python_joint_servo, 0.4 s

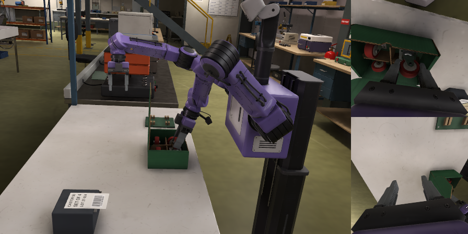R joints 115 32 71 50 -17 -120 -41, 627 -267 237, -3 20 -98, -99 -17 0, 62. L joints 137 11 60 128 -63 -66 127, 359 3 92, 34 1 -94, -3 100 0, 49. Torso joints 664. Base. Camera 466 1190 626, -7 -94 -33, -100 6 7
right.servo_j([2.003, 0.556, 1.232, 0.878, -0.304, -2.096, -0.708])
right.gripper.move(0.062)
left.servo_j([2.398, 0.186, 1.052, 2.238, -1.100, -1.146, 2.213])
left.gripper.move(0.049)
torso.move(0.664)
base.move(0.000, 0.000, 0.000)

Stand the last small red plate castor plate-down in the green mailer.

right.servo_j([2.002, 0.551, 1.232, 0.870, -0.301, -2.100, -0.708])
left.servo_j([2.321, 0.108, 0.975, 2.237, -1.274, -1.067, 2.312])
left.gripper.move(0.039)
